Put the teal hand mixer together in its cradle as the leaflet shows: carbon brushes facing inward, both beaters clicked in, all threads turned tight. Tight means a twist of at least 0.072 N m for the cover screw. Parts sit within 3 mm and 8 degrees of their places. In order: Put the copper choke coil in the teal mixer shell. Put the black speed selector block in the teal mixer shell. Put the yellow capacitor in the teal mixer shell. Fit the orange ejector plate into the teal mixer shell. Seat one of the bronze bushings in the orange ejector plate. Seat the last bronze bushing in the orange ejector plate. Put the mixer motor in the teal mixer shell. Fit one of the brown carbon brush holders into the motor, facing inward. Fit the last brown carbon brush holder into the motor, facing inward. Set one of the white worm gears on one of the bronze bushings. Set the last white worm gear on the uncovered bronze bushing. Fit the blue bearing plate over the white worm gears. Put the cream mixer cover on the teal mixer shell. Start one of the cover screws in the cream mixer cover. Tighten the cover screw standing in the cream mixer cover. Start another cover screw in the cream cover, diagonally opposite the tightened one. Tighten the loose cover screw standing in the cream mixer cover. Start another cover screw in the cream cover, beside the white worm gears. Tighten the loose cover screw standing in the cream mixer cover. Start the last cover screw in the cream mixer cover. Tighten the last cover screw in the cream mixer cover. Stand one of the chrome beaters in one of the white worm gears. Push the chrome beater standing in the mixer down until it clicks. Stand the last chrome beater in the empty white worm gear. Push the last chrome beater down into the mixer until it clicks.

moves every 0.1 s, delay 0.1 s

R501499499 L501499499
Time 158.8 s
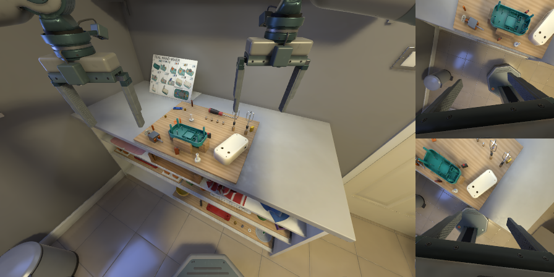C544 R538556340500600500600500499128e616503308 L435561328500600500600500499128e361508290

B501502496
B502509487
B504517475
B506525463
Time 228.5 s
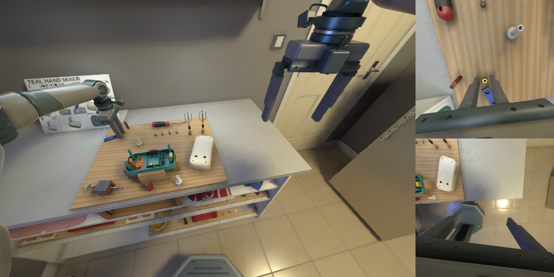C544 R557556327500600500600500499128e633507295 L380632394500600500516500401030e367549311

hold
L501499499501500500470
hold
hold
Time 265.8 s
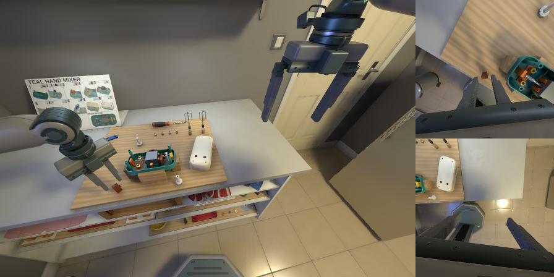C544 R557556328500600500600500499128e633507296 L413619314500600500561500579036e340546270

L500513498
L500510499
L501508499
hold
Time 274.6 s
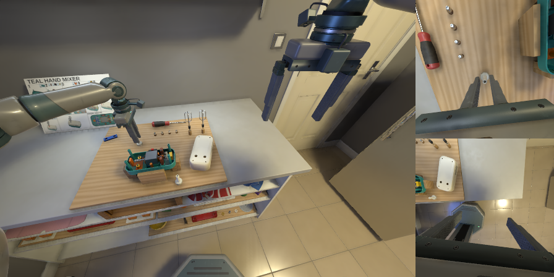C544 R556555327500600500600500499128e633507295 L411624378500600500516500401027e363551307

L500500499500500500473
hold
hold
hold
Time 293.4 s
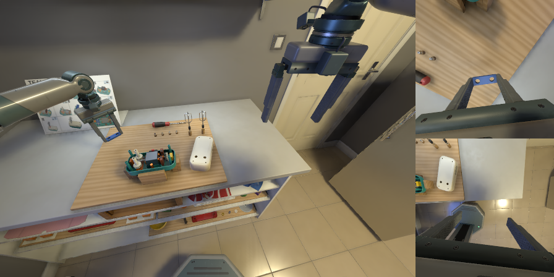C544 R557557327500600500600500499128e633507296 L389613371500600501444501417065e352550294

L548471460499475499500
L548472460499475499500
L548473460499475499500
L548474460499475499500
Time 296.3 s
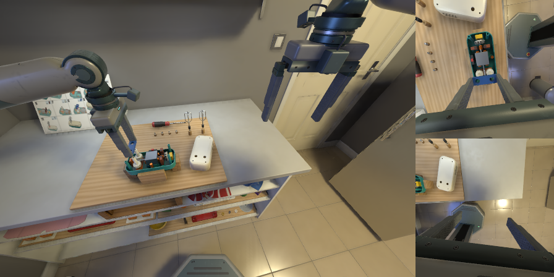C544 R557556327500600500600500499128e633507296 L430596336500600500519500402065e355538297

L500516499
L500513499
L500510499
L500506499
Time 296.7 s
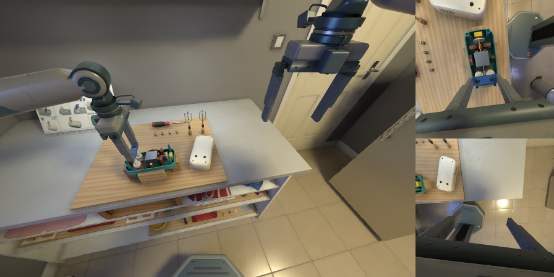C544 R556556327500600500600500499128e633507296 L430601336500600500519500402065e355540297

hold
L501501499
hold
hold
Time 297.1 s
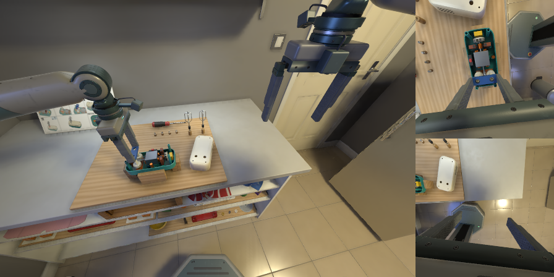C544 R556556327500600500600500499128e633507296 L430601336500600500519500402065e355541297

hold
L500506499
L500513499
L500517499
L500517499
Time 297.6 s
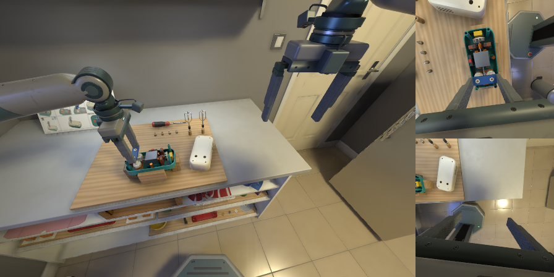C544 R556556327500600500600500499128e633507296 L430604336500600500519500402065e355542297

L500515499
L500513499
L500509499
L501506499
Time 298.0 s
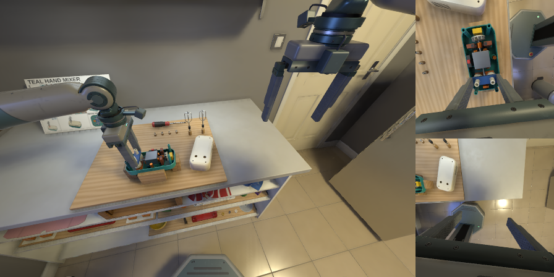C544 R556556327500600500600500499128e633507296 L430609336500600500519500402065e354545297

hold
hold
L500501498
hold
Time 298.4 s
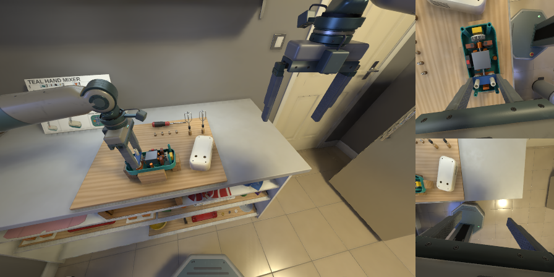C544 R556556327500600500600500499128e633507296 L430610336500600500519500402065e354545297

hold
L500501499500500500510
L500501499500500500506
hold
hold
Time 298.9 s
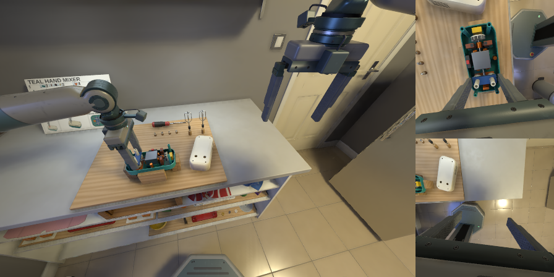C544 R557556327500600500600500499128e633507296 L430610336500600500519500402071e354545297

L501493498e503493502
L501484498
L502471499500499500500
L504460501500498500500
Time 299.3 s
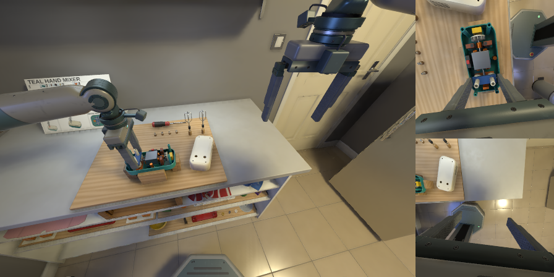C544 R556556327500600500600500499128e633507296 L430607336500600500519500402071e354543297

L515461505500491500500
L533473513500481500500
L550488519500472500500
L561500524499466500500e551487550
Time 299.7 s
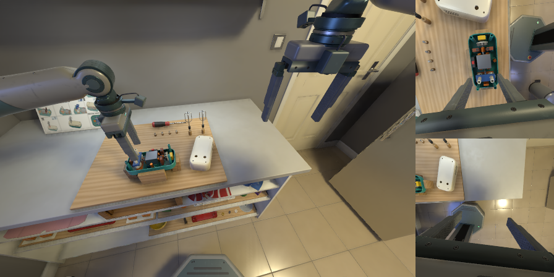C544 R557556327500600500600500499128e633507296 L438597339501600500535500406071e361537304

L567508526500463500540
L568512526500462500540
L569516525501461500540
L568518525501461500511
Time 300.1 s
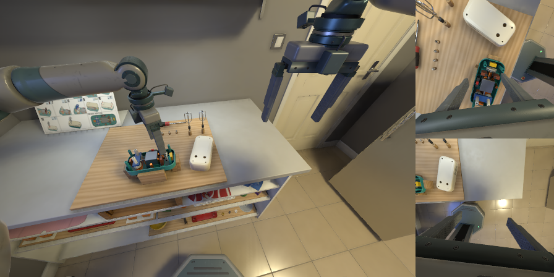C544 R556556327500600500600500499128e633507295 L457600346500600500566500425117e379535319

L567521525501462500500e564505538
L565523525501463499500e563507533
L560525523501466499500e559510528
L553526520501470499500e553513523
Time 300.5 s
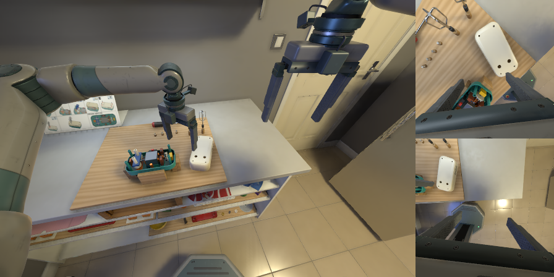C544 R556556327500600500600500499128e633507295 L480608356499600500593500463118e399536331

L542526516501476499500e542514517
L531526512501482499500
L519522508501488499500
hold
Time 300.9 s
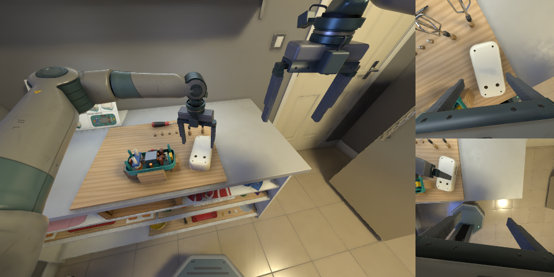C544 R556556327500600500600500499128e632507295 L492616360499600500599500485118e411540335

hold
hold
hold
hold
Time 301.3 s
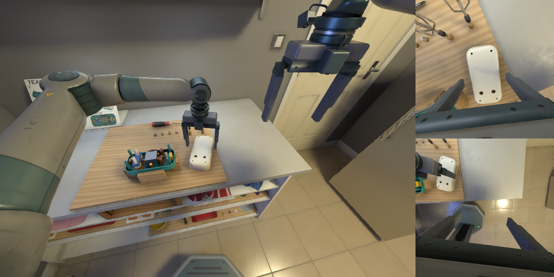C544 R556556327500600500600500499128e633507295 L493618361500600500599500487118e412541336

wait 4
L499506498
L500512498
L500519498
L500521499
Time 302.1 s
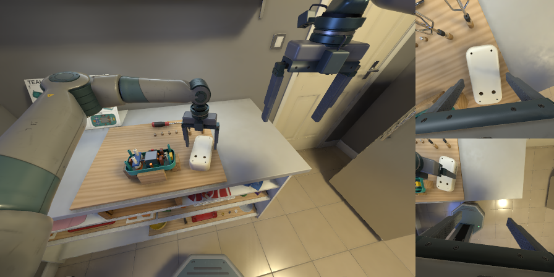C544 R556556327500600500600500499128e633507295 L493621361500600500599500487118e412543336

L500521499
L499518499
L499514499
L499510499
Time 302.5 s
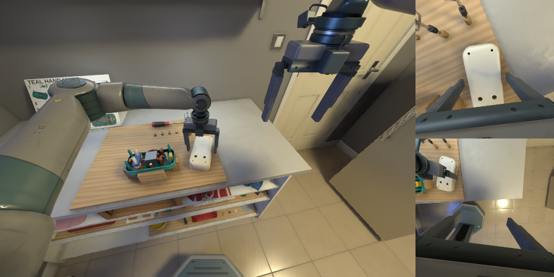C544 R556556327500600500600500499128e633507295 L493627361500600500599500487118e412547336

L499507499
hold
hold
L499499499500500500460
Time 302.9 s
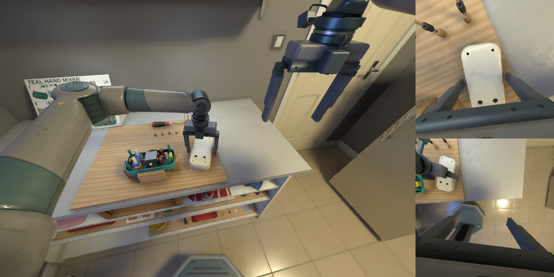C544 R556556327500600500600500499128e633507295 L493629361500600500599500487118e413548336

L499499499500500500460
L499499499500500500460
L500499499500500500490
L500499499500500500490
L500499499500500500490
hold
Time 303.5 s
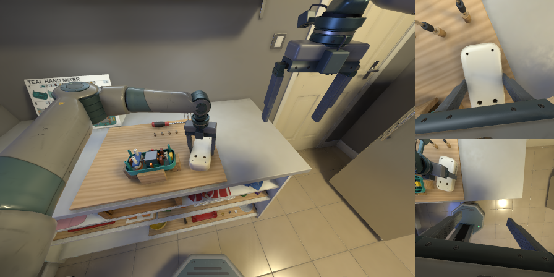C544 R556556327500600500600500499128e633507295 L493629361500600500599500487093e413548336

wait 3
L499489499
L499479499
L499464499e499477498
L498454498
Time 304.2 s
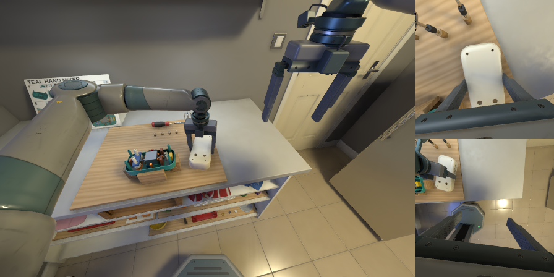C544 R556556327500600500600500499128e633507295 L493622360500600500599500487093e412545336

L496443497500502500500
L491437495500506500500
L479439489500514500500
L466444484500523500500
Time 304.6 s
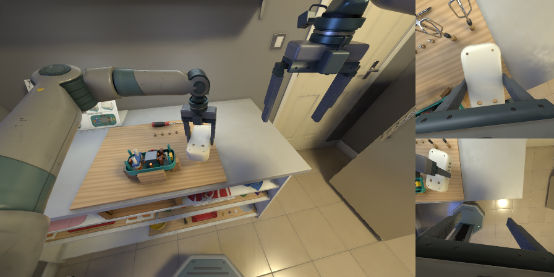C544 R556556327500600500600500499128e632507295 L490604359500600501598500478093e409535334

L453455478500532500500
L445464475499538500500e449487476
L439474472499541501500
L437482471499543501500
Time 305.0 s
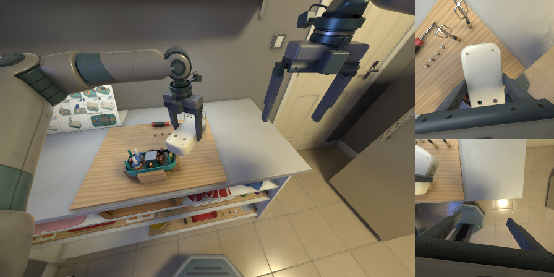C544 R556556327500600500600500499128e633507295 L473593352500600501581500441093e394530327

L435488470500545501500
L435494470500545501500
L436501470499544501500
L441508472499540501500
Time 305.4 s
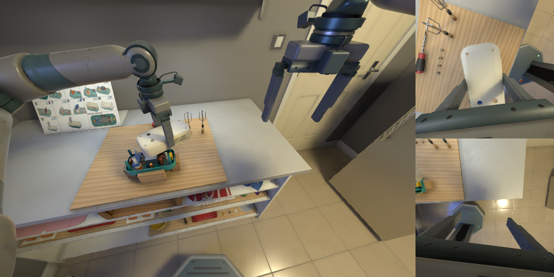C544 R556556327500600500600500499128e633507295 L455591344500600501549501413093e375533316

L454518478499532501500e461519470
L468528485500522500500e473520478
L483534491500513500500
L492534495500506500500
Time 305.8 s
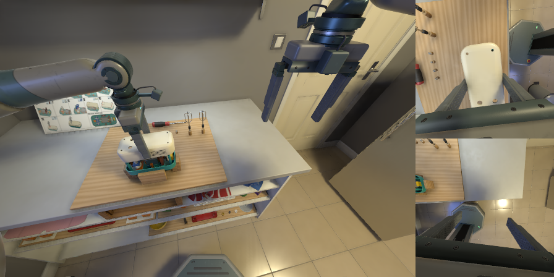C544 R557556327500600500600500499128e633507296 L443600338500600500520500402093e364539307

L497529497
L499522499
L500513499
L500506499
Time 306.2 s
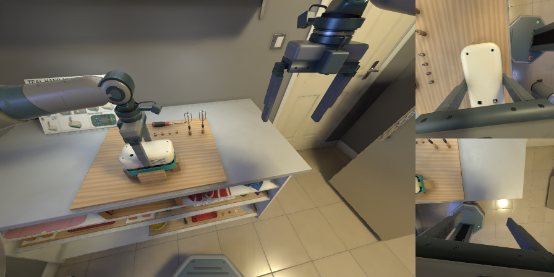C544 R556556327500600500600500499128e633507295 L442607338500600500519500402093e363543307

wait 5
L501499499
hold
hold
L501499499
